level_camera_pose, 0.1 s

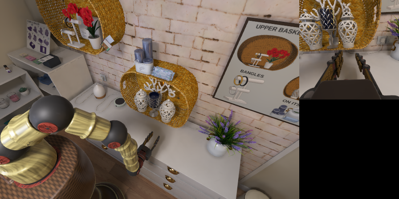R 39 947 558, 49 11 86, 87 0 -50, 44. Base. Camera 1113, 0 70 71, 100 0 0
R510737390549511586587500450044 B500500500

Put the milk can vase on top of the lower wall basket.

B504449500
